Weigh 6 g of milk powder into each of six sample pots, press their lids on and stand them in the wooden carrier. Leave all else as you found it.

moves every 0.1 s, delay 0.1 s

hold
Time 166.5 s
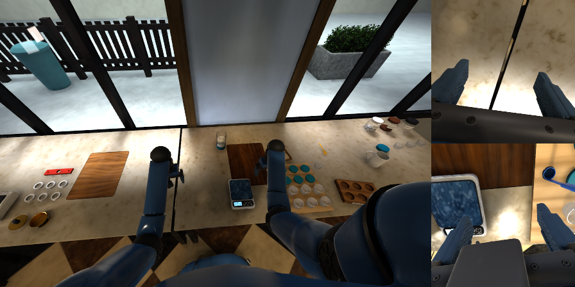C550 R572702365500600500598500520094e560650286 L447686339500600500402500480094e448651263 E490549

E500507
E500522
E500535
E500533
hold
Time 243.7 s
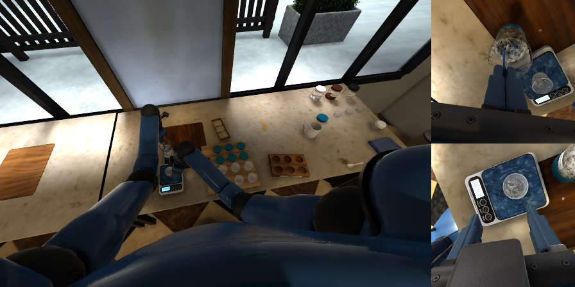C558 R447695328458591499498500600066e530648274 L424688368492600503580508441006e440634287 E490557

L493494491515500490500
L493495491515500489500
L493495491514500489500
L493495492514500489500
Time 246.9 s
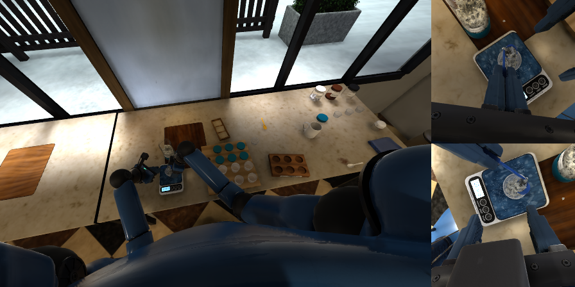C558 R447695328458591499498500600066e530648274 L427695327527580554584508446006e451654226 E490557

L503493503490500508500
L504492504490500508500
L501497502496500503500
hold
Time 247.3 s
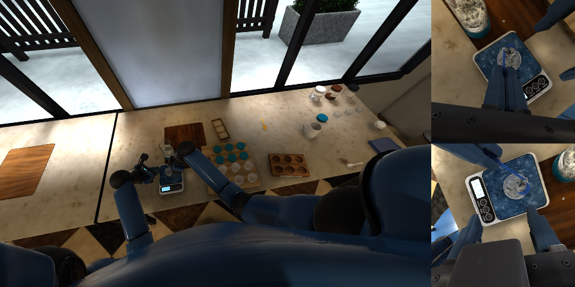C558 R447695328458591499498500600066e531648274 L427694327525581552584508446006e451654227 E490557

hold
hold
hold
hold
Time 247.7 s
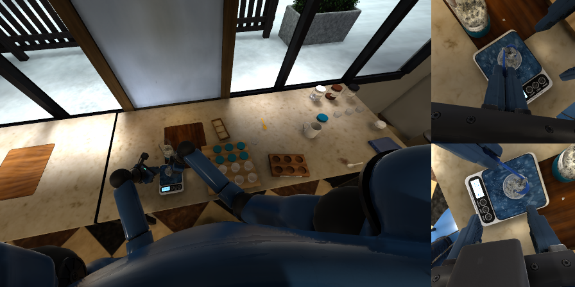C558 R447695328458591499498500600066e530648274 L427694327525582551584508446006e451654227 E490557

hold
hold
L498510495514500489500
L494516491524500481500
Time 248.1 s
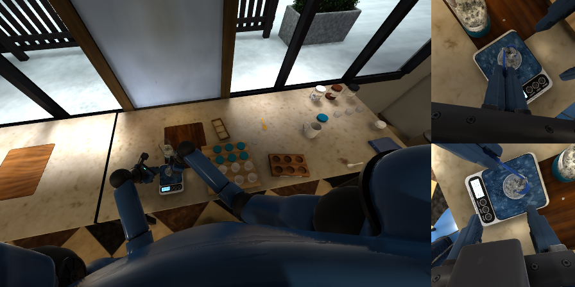C558 R447695328458591499498500600066e530648274 L427694327525582551584508446006e450654227 E490557

L496506495511499492500
L501493502492499507500
L503492504490500509500
hold
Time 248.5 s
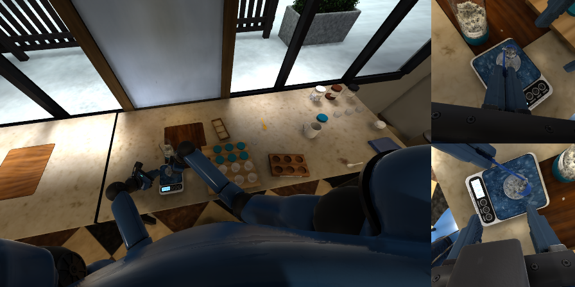C558 R447695328458591499498500600066e531648275 L426697326532572562585507447006e453654225 E490557

L500499501499500500500
hold
hold
L500500499
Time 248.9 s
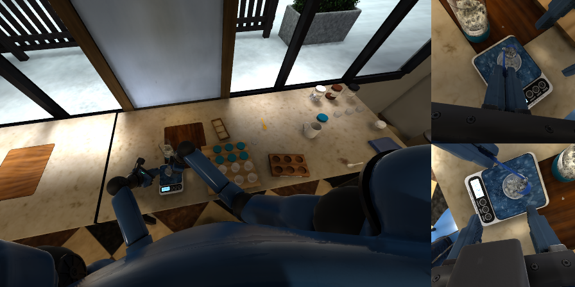C558 R447695328458591499498500600066e530648274 L426696326530575559585507447006e452654225 E490557

hold
hold
L502496502496500503500
L503493503492500507500
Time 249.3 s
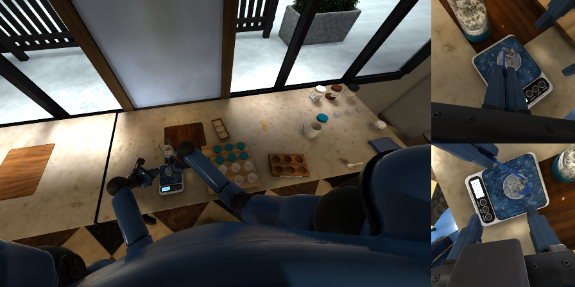C558 R447695328458591499498500600066e530648274 L426696326530575559584507447006e452654225 E490557

L503491505489500509500
L504489507487500510500
L502483511488500509500
L499475516491500506500
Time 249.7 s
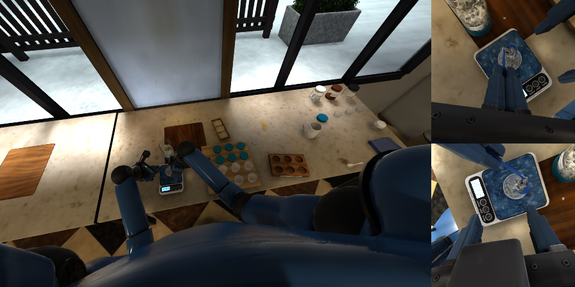C558 R447695328458591499498500600066e530648274 L428692328520587546583509446006e449654230 E490557

L496467523494500504500
L494461529495500504500
L492462534495500503500
L491469538496500503500
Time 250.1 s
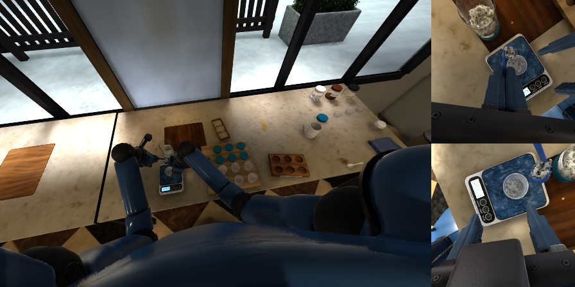C558 R447695328458591499498500600066e530648274 L426678338513592536583510445006e443653247 E490557

L490483544
L490495546
L492500537
L494501523
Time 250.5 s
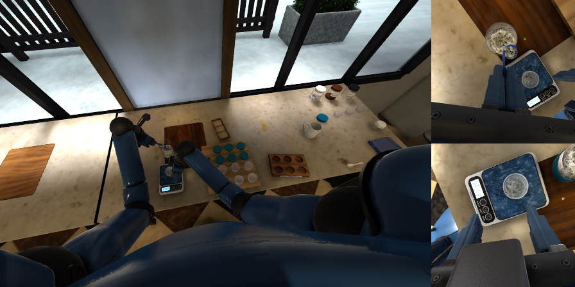C558 R447695328458591499498500600066e530648274 L421670356511594532583509444006e437646267 E490557

L497501510
hold
hold
hold
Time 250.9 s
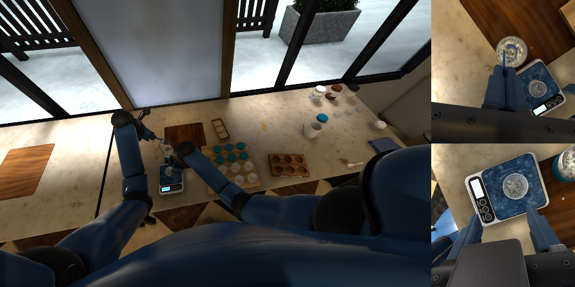C558 R447695328458591499498500600066e530648274 L420671363511594532583510444006e436643272 E490557

hold
R496505503500502500500 L500500501
R491511506500504498500
R484520510500507496500
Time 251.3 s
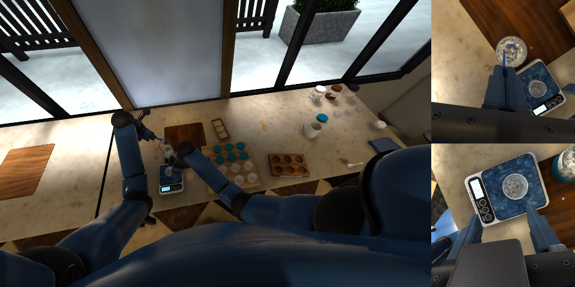C558 R446696328458591499499500600066e530648274 L420671363511594533583510444006e436643272 E490557

R478528513500510495500
R479529512500510496500
R483527509500507497500
R487526506500504498500
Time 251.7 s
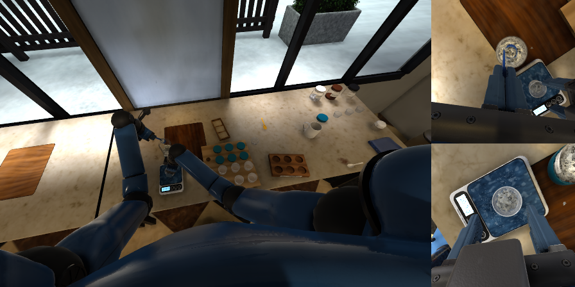C558 R438707333464593504511500599066e521643280 L420671363511594533583510444006e436643272 E490557

R489523504
R493519502
R495514501
R498508500
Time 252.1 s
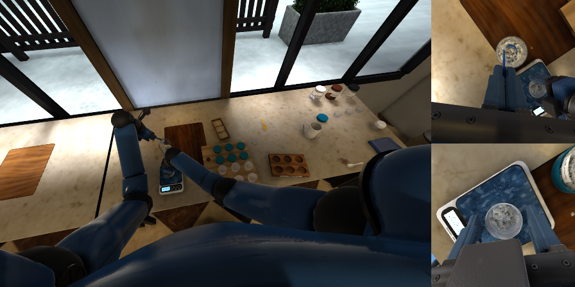C558 R433716335466594505515500599066e513638285 L420671363511594533583510444006e436643272 E490557

hold
hold
R500499500500500500496
hold
hold
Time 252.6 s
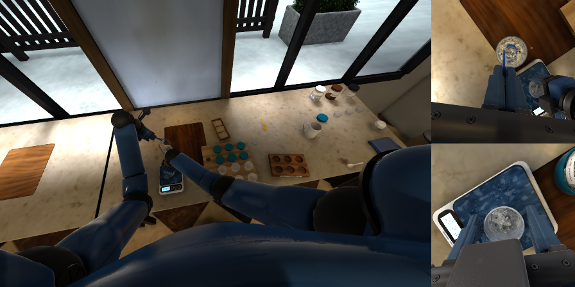C558 R433719335466594505515500599066e512636285 L420671363511594533583510444006e436643272 E490557

hold
hold
R500499499500500500496
hold
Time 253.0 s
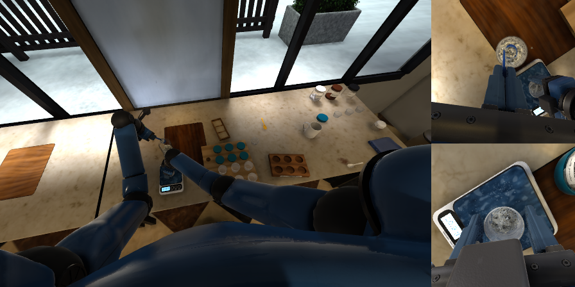C558 R433719335466594505515500599062e512636285 L420671363511594533583510444006e436643272 E490557

R500500500500500500496
hold
R500500500500500500496
hold
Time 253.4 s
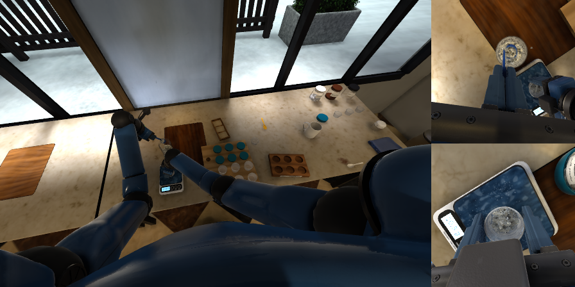C558 R432719335466594505515500599054e511636286 L420671363511594533583510444006e436643272 E490557

R500499500500500500496
hold
hold
hold
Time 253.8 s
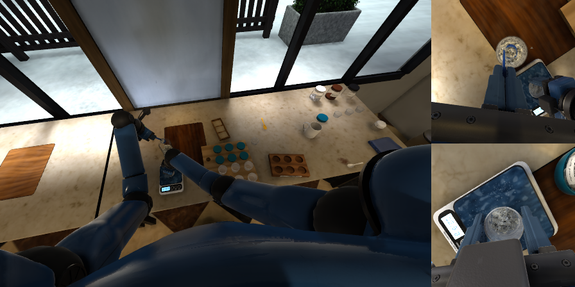C558 R433719335466594505515500599051e512636286 L420671363511594533583510444006e436643272 E490557

hold
R500492500
R503483499
R517480496500503500500
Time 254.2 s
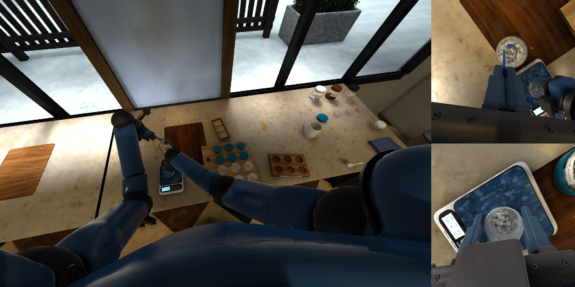C558 R432718335466594505515500599051e512637285 L420671363511594533583510444006e436643272 E490557

R533480493500505500500
R546487491500506500500
R552495491500508500500
R553500490500509500500
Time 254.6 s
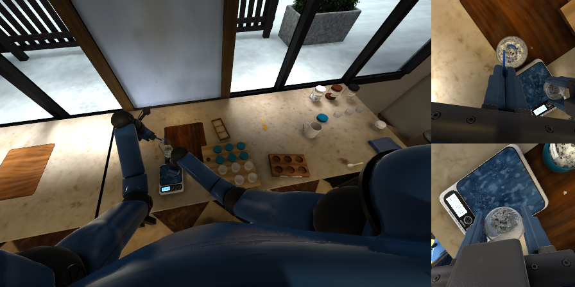C558 R445710333466594507521500598051e526646277 L420671363511594533583510444006e436643272 E490557

R553500490500508500500
R553500490499508500500
R553500490499508499500
R553500490500508499500
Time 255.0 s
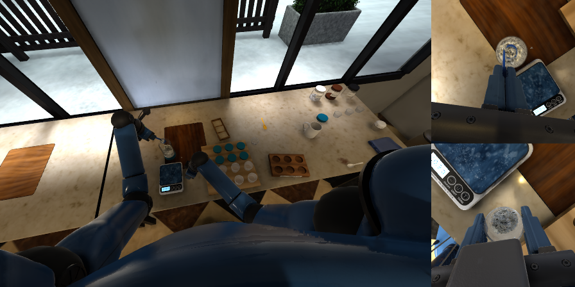C558 R469709329467594511533500594051e543653264 L420671363511594533583510444006e436643272 E490557

R554500490500508500500
R554499490500508500500
R553499490500508499500
R552500491500508499500
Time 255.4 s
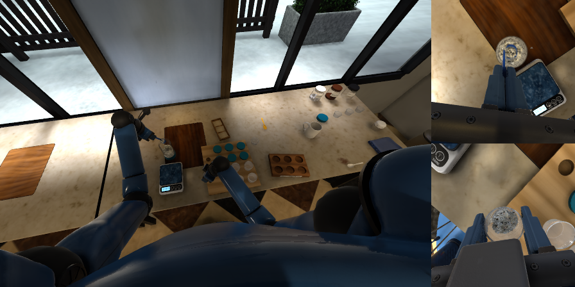C558 R489709326468594514543501590051e556654250 L420671363511594533583510444006e436643272 E490557

R550502491500508499500
R537512493500506500500
R521523496501503500500
R509528499500502499500
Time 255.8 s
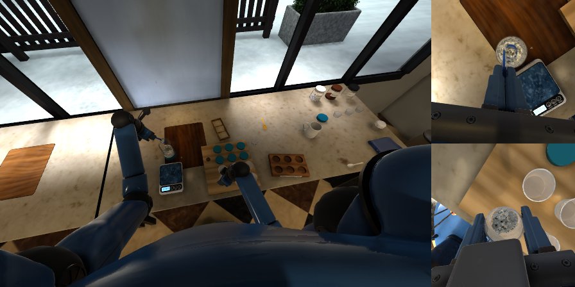C558 R511709322471594518554501584051e560653237 L420671363511594533583510444006e436643272 E490557

R503527500500501499500
R500519500 L500500500
R500510500
R500504500
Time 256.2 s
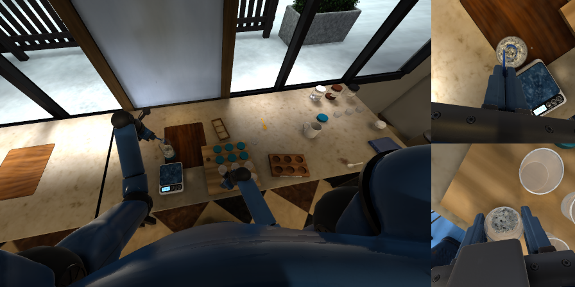C558 R515721321472594519555500583051e560653237 L420671363511594533583510444006e436643272 E490557

hold
hold
hold
hold
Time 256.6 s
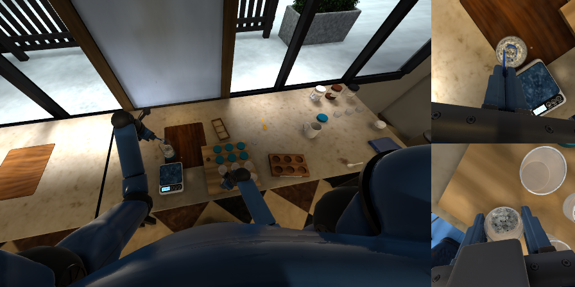C558 R515723322472594519555500583051e560653237 L420670363511594533583510444006e436643272 E490557

R500500500500500500515
hold
hold
hold
hold
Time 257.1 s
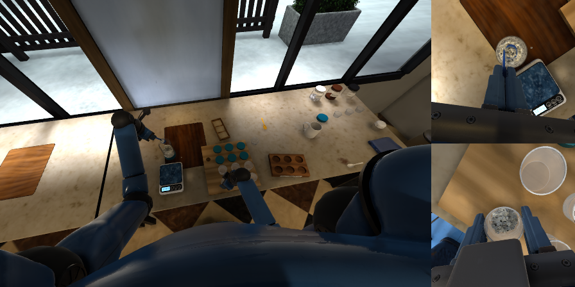C558 R515723322472594519555500583051e560653237 L420671363511594533583510444006e436643272 E490557

hold
R500499500
R500493500
R501486500
R503475499
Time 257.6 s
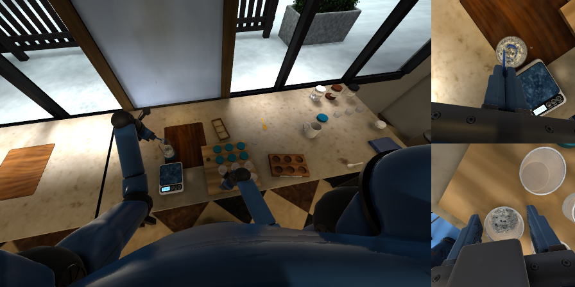C558 R515722322472594519555500583066e560653237 L420671363511594533583510444006e436643272 E490557

R508468499
R523475501
R538488501
R543494501
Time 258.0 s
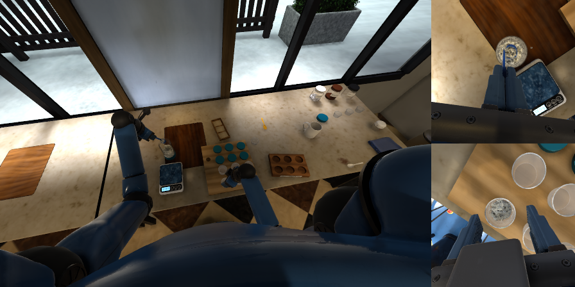C558 R518711322472594519555500583066e560653234 L420671363511594533583510444006e436643272 E490557

R541496500
R530497501
R519499501
R509499500
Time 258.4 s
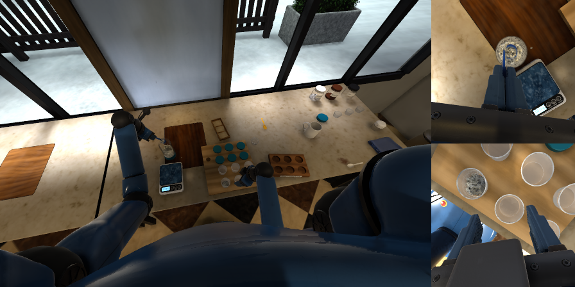C558 R537708322471594519555500583066e555652231 L420670363511594533583510444006e436643272 E490557

R503500500
hold
hold
R498507502
R495516504
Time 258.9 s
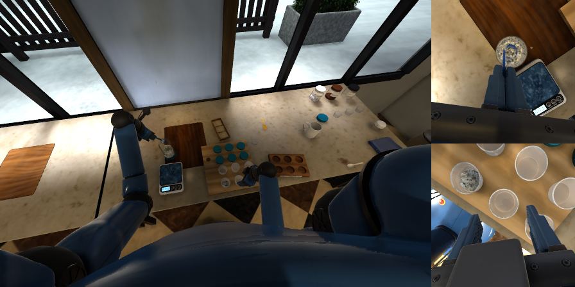C558 R539708322472594519555500583066e554652231 L420671363511594533583510444006e436643272 E490557

R493523505
R492527506
R493524505
R495518504
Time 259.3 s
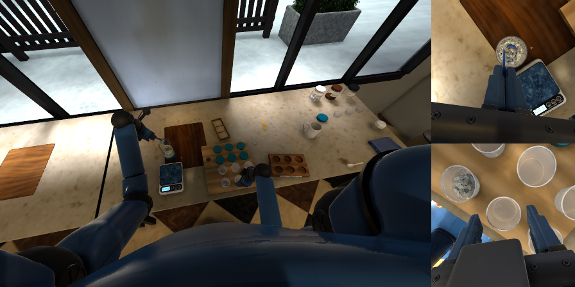C558 R536718325472594519555500583066e555653234 L420671363511594533583510444006e436643272 E490557

R497509502
R499502500
hold
R500500499500500500496
hold
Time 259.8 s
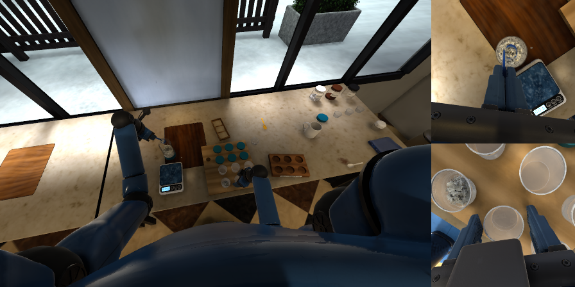C558 R535723326472594519555500583066e555653236 L420671363511594533583510444006e436643272 E490557

hold
hold
hold
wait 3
R500499500500500500496
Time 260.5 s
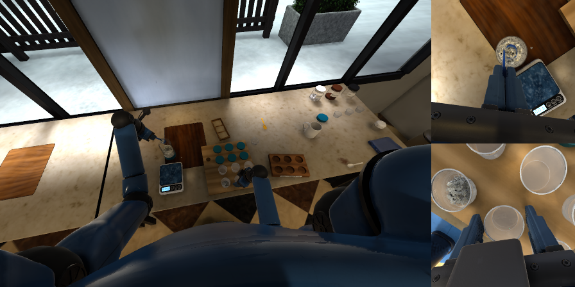C558 R535723326472594519555500583062e555653236 L420671363511594533583510444006e436643272 E490557

hold
R500500500500500500496
hold
R500500500500500500496
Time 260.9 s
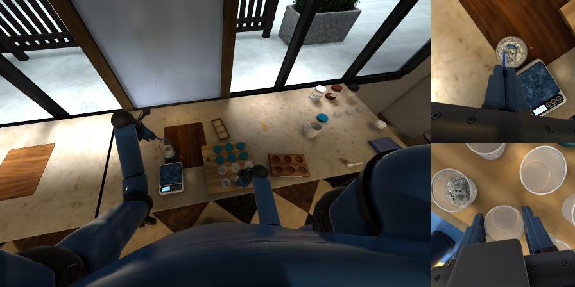C558 R535723326472594519555500583054e555653236 L420671363511594533583510444006e436643272 E490557

hold
R500500500500500500496
hold
hold
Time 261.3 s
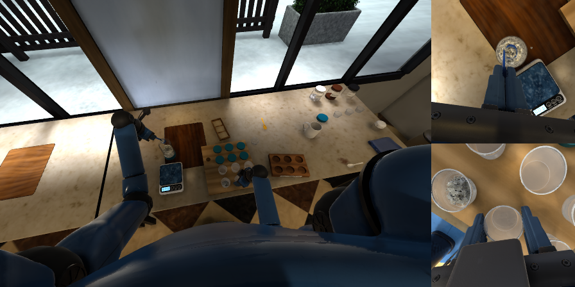C558 R535723326472594519555500583051e555653236 L420671363511594533583510444006e436643272 E490557

hold
R500492500 L502505502496500503500
R500483500 L505512505492500506500
R497471501 L507518508488500509500
R490464501500499500500 L509521509486500511500
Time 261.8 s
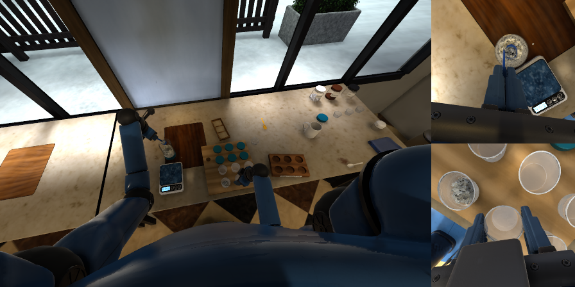C558 R535718326472594519555500583051e555653235 L421674364505597524582510444006e437642275 E490557

R474475503500496500500 L509521509486500511500
R457491505500494501500 L509523508487500511500
R449499506500494501500 L507529505489500510500
R448500506500494501500 L505533502491500509500
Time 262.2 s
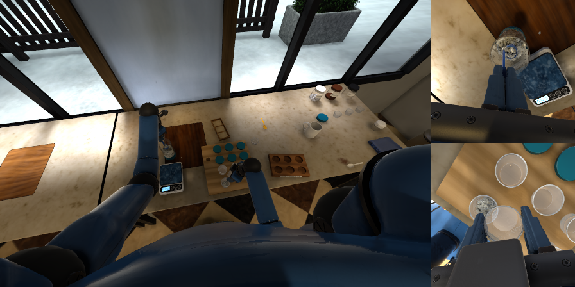C558 R521709327471594518550500586051e557653238 L425685368489599503580511441006e441635286 E490557

R448501505500493500500 L503529500495500506500
R448501505500493500500 L502522499
R448500506500493501500 L500518500
R448500506500494501500 L500515501502500498500
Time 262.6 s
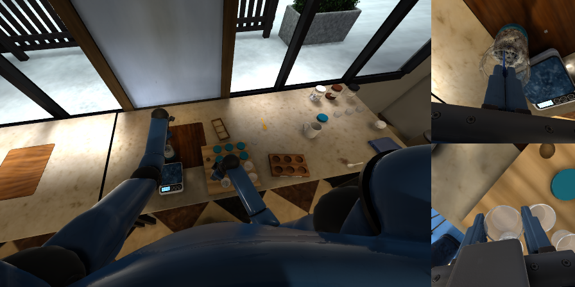C558 R498709329470594514542499591051e556654249 L426697368482598496579513441006e444631291 E490557

R449501506500494501500 L501505504506500498500
R449501506499493501500 L502494506509500498500
R449500506499493500500 L501485504508500497500
R448500505500494500500 L499480501506500496500
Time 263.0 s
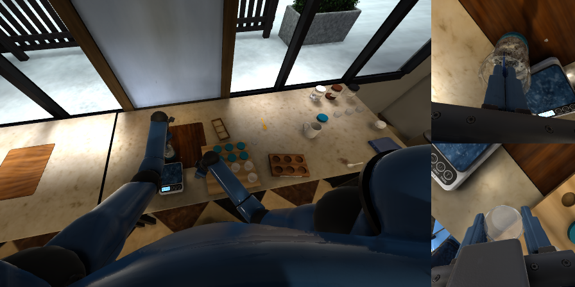C558 R475710331468594511532500595051e547654261 L427697370484599505580516442006e443633288 E490557

R449500505501494500500 L496477496502500495500
R449500506500494501500 L493476491499501494500
R449500506500494501500 L492482490503501492500
R450501505500493500500 L492491489510500490500
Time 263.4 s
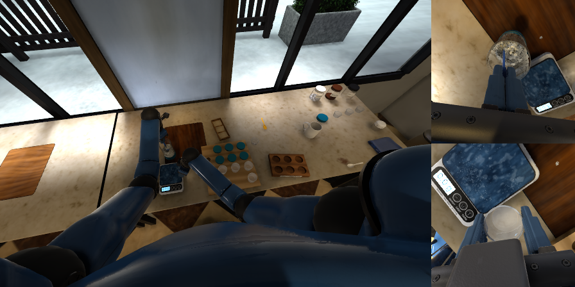C558 R453710333467594508524500597051e532649273 L425687368493599509580512442006e441636285 E490557

R454504504500494500500 L492495489514500489500
R461508504500495501500 L493495490514500489500
R477515502 L494495491514500489500
R492520501501499500500 L494496492514500489500
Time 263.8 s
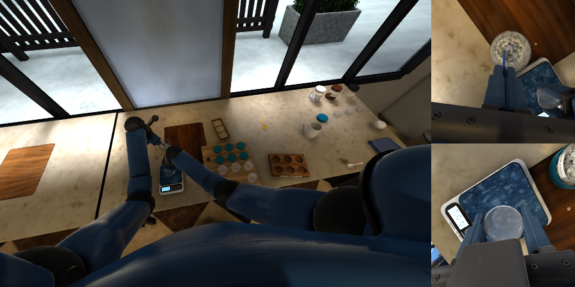C558 R434713335466594505515501599051e516640283 L422685364508595529582510444006e438643273 E490557

R500516501 L495496493512500491500
R501509500 L497497495510500493500
L499498497506500496500
R501501500 L499500499
